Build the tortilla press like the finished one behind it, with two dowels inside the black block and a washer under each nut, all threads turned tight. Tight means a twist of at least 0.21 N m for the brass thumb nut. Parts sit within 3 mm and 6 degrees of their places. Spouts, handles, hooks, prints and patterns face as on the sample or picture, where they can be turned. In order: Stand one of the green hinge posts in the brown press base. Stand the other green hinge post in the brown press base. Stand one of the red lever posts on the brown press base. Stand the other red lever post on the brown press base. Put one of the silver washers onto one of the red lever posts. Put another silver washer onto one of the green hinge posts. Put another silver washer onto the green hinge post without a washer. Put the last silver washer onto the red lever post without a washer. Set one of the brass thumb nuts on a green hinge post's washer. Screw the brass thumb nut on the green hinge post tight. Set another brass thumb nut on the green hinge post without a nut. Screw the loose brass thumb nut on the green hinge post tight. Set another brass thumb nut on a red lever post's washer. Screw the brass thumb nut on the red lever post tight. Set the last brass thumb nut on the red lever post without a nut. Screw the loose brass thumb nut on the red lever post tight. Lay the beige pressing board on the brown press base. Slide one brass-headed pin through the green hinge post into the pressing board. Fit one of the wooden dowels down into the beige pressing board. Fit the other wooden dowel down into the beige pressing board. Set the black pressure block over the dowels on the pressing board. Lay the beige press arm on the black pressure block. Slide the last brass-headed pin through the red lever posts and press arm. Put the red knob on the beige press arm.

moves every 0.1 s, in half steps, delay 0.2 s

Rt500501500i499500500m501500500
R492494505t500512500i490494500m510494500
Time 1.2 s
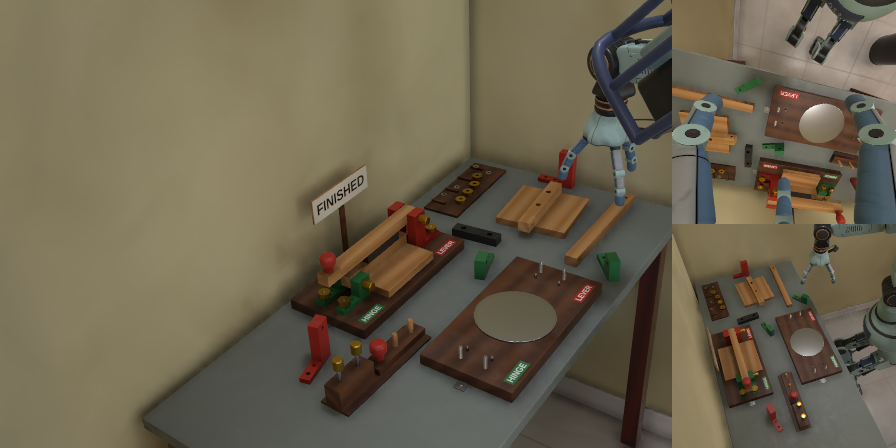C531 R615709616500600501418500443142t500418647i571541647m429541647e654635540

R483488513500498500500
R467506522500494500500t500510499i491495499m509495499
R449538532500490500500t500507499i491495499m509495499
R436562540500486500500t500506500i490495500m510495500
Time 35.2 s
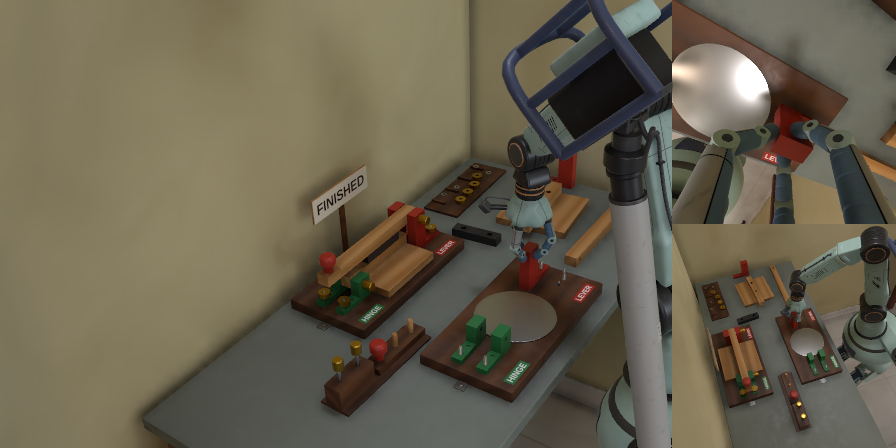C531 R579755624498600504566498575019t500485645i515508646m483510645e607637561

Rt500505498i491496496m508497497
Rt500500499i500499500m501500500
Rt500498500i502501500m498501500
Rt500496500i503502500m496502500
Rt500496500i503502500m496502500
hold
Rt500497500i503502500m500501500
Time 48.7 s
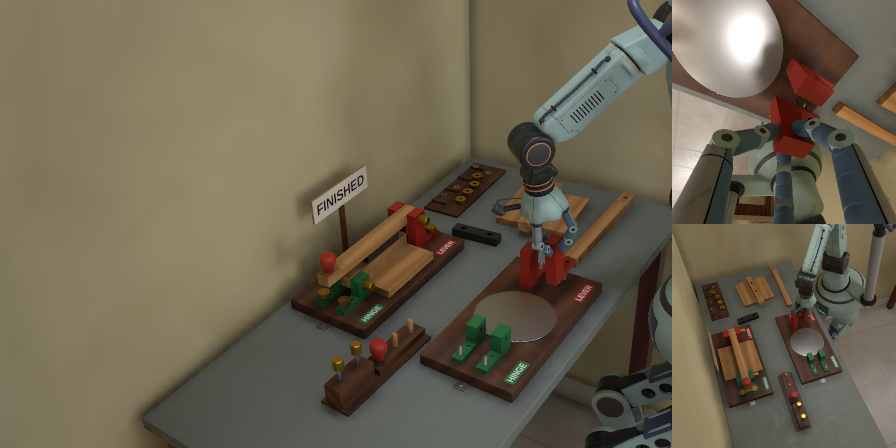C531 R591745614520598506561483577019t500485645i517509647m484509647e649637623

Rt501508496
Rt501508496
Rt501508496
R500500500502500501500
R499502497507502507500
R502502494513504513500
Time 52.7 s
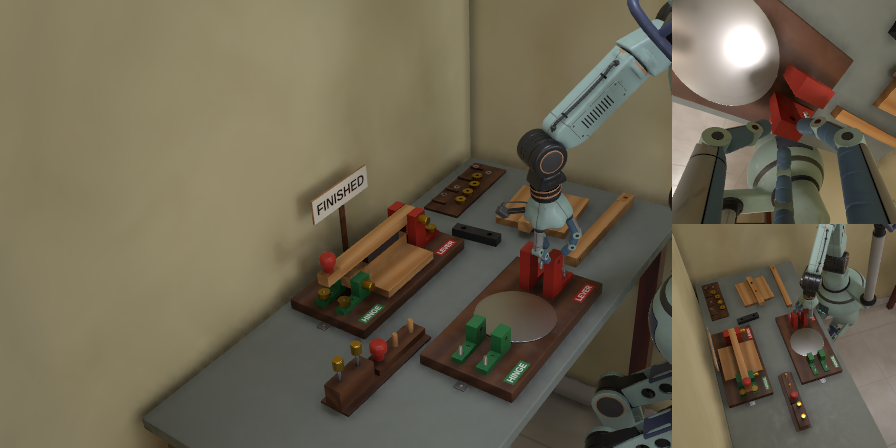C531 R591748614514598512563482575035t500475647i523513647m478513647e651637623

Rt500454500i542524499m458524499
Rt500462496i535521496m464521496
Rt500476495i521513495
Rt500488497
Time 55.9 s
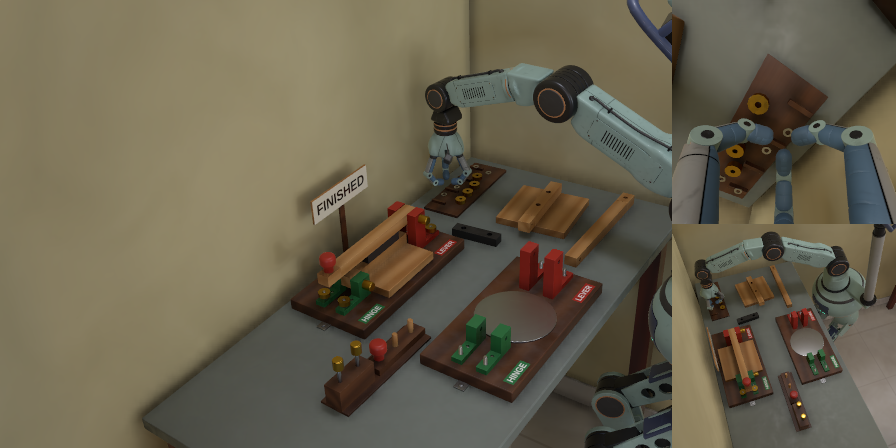C531 R547771737499600500415500553019t500480632i514508632m486508632e607693677

R496522510
R499512502t500501501
hold
R500500500
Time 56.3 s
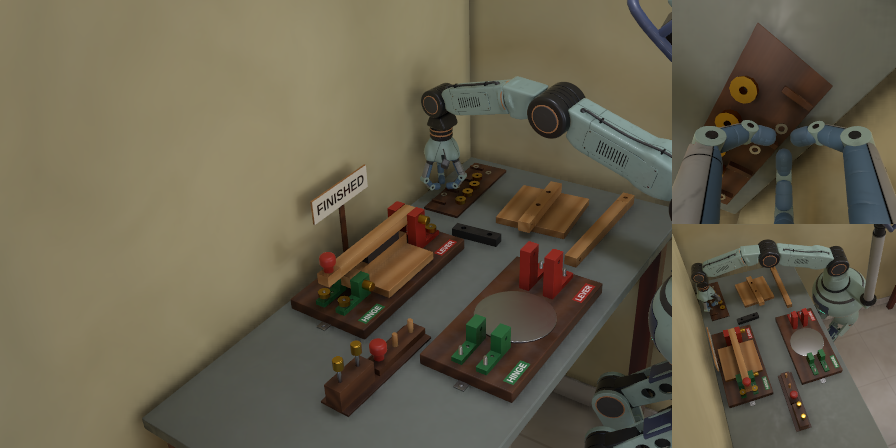C531 R545776740499600500414499551019t500482633i515509632m485509632e606699679

hold
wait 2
R500510500
R502520501
R502522501
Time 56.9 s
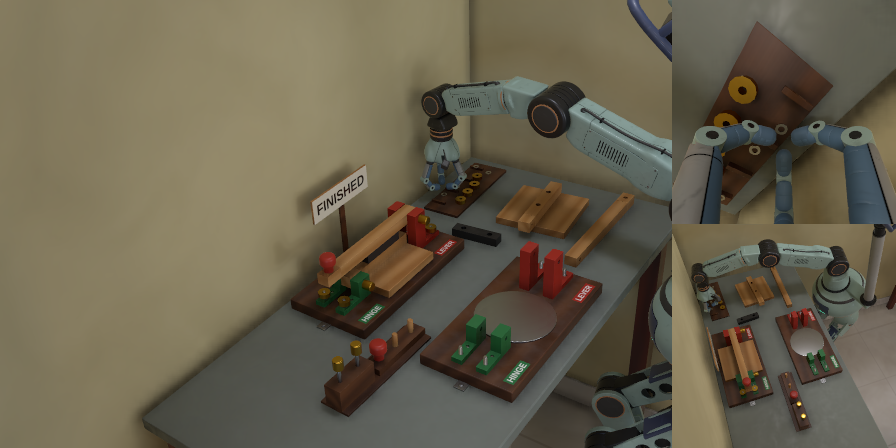C531 R545777740499600500414499551020t500482633i515509632m484509633e606699679

R500520500
R501516498
R500512500
R500506500
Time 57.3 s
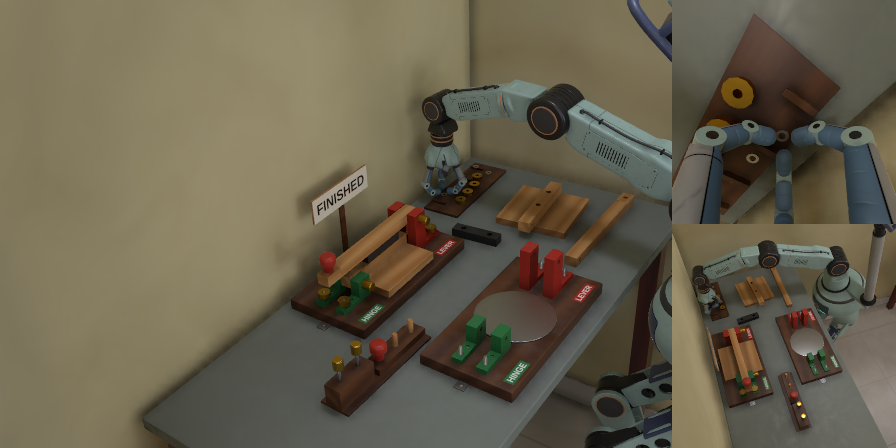C531 R546781740499600500414499551020t500482633i515509632m484509633e605700680

R500504500
hold
hold
Rt500505500i496497500m504497500
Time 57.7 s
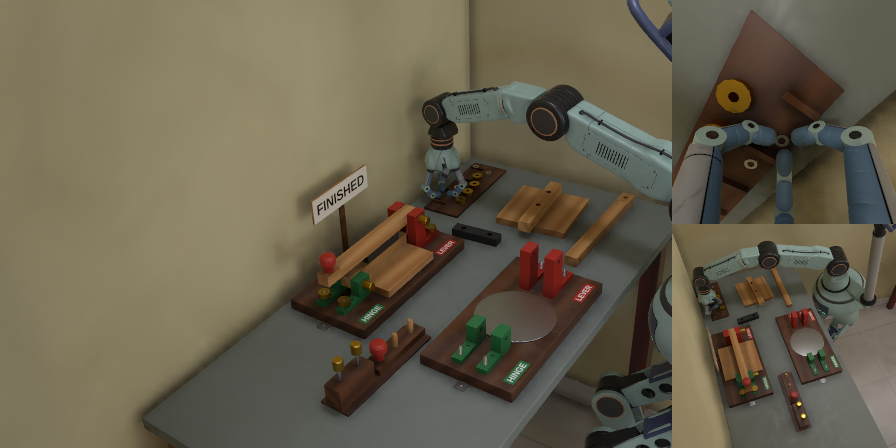C531 R546782740499600500414499551019t500482633i515509632m485509632e605701680

hold
Rt500505500i496497500m504497500
Rt500504500i495498500m504497500
Rt500504500i496498500m504497500
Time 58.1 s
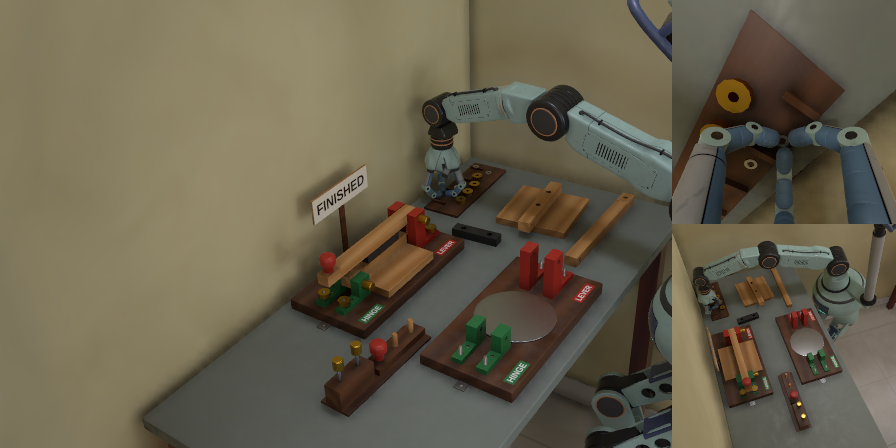C531 R546782740499600500414499551011t500487633i512506633m488507633e605701680

Rt500501499i498499499m502499499
Rt500502497i495498496m504497496
Ri495497495m505497495
R500500500t500503497
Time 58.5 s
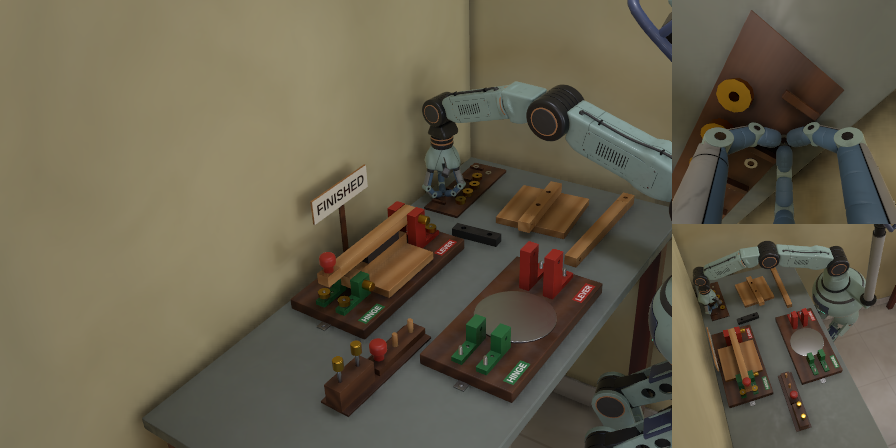C531 R546782740499600500414499551009t500487633i511506633m489507633e605701680

R500486500t500503498m505497497
R502470497i495498497
R508456484500498500500
R515450465500492500500
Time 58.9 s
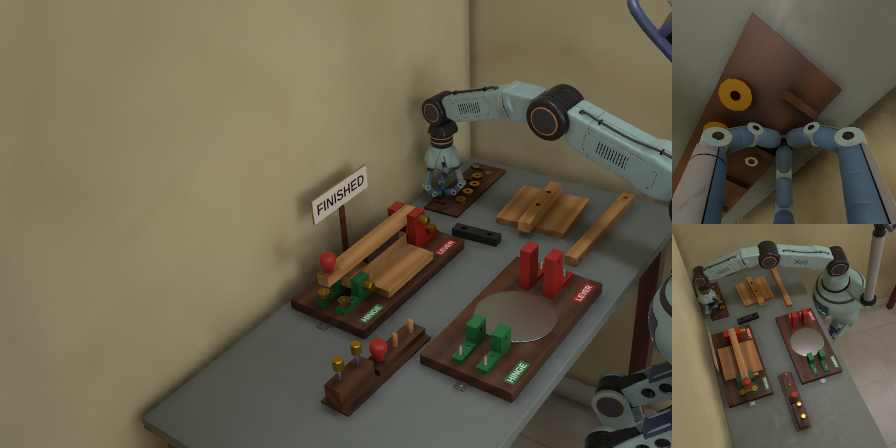C531 R546779740499600500414499551010t500487632i511506633m489507633e606699679

R525462435500482500500
R537478408500470500500
R543486395499460497500
R546488390499452497500
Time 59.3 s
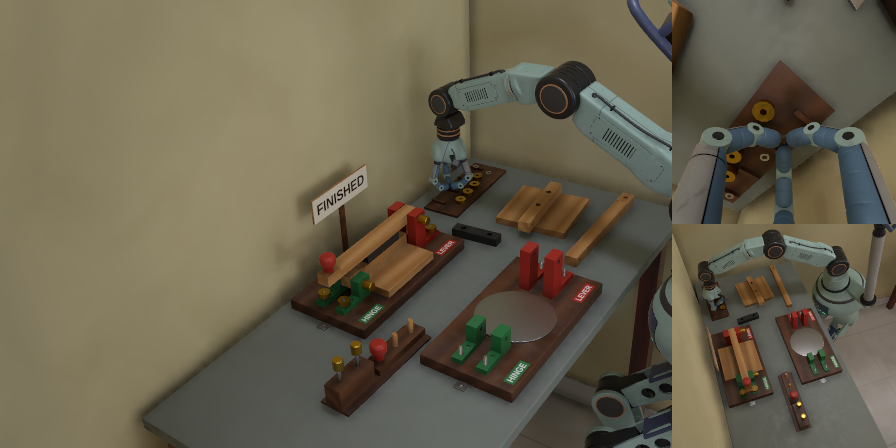C531 R551772727498600501408498539010t500487632i511506633m489507633e610678669

R545490391498448499500
R547490392498444499500
R546492390499440497500
R546492390499436497500
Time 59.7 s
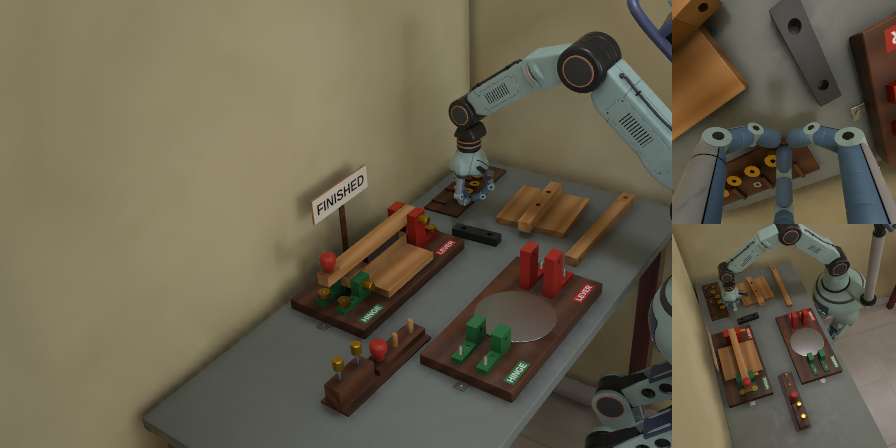C531 R562769703498600501400498500010t500487632i511506633m489507633e618660654

R545490391498436499500
R545490391497436498500
R546490390498438496500
R544490393498442499500
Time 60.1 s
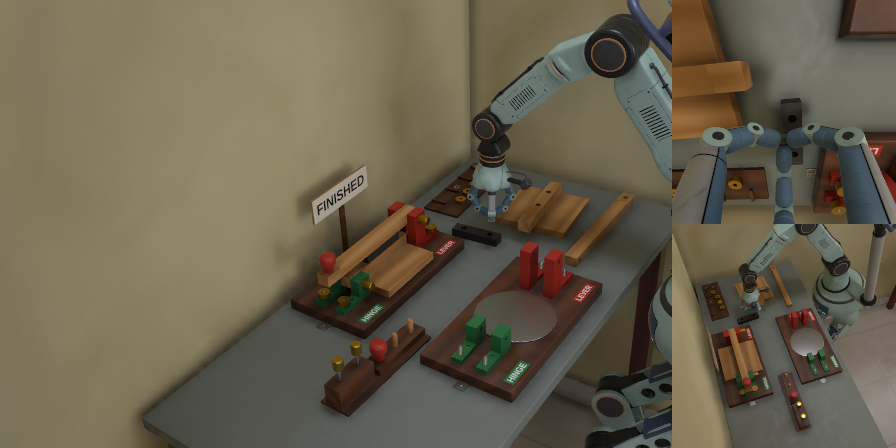C531 R572767678499600501412499453010t500487632i511506633m489507633e627648641

R544490398498448499500
R543490399498454499500
R537492408498462499500
R533494419498470499500
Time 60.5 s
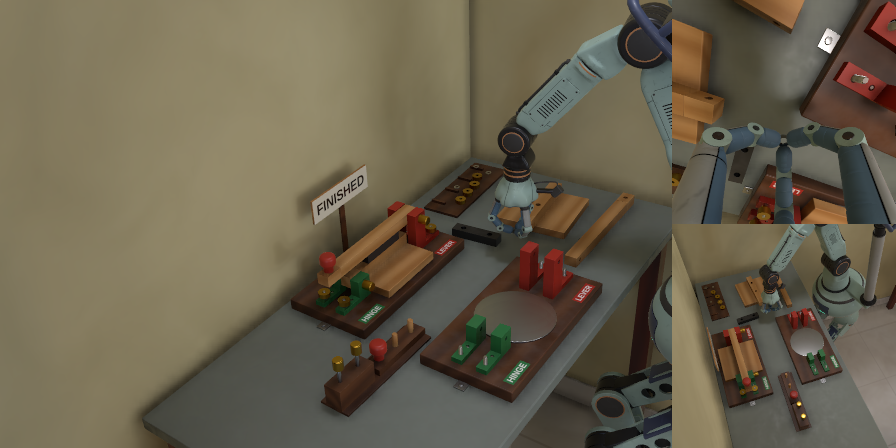C531 R582765655499600501438500422010t500487632i511506633m489507633e639641630

R529496433498478499500
R524502444498486499500
R515516462498492499500
R508524479498496499500
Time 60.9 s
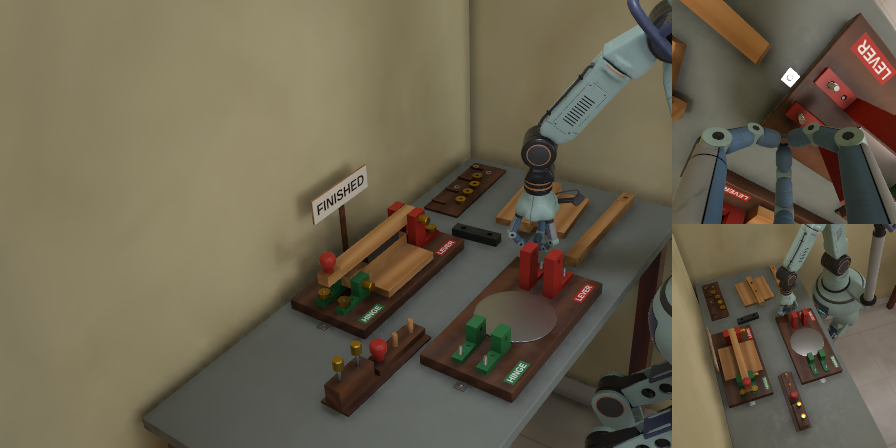C531 R589764640499600501453500412010t500487632i511506633m489507633e647638625

R503520492
hold
R500502500
hold
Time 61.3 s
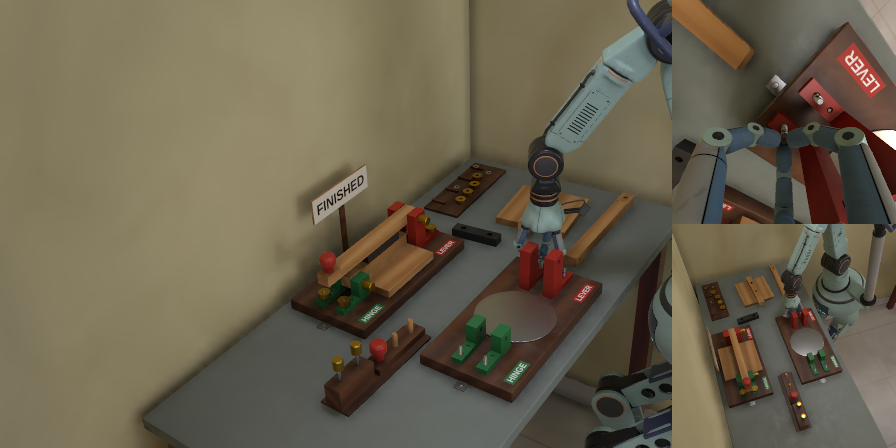C531 R590768637499600500454500411010t500487632i511506633m489507633e644639626

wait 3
R500502500
R501504498
R501504498
R500506500
R500510500
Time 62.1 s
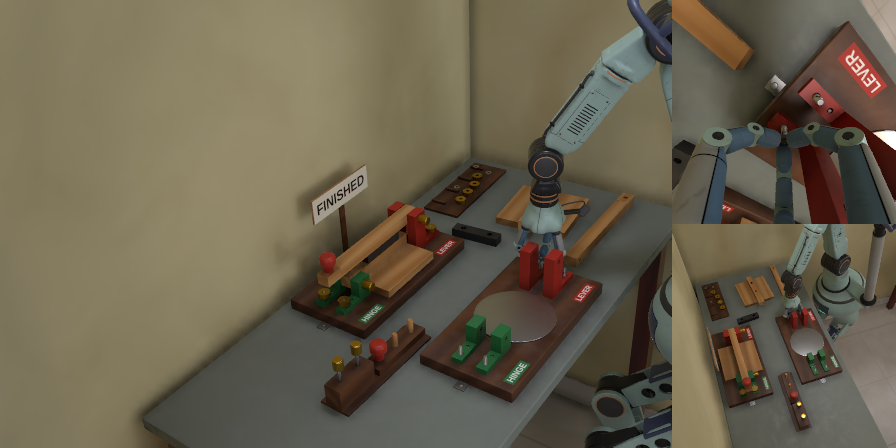C531 R590769637499600500454500411010t500487632i511506633m489507633e644639626

R500514500
R500514500
R500516500
R500516500
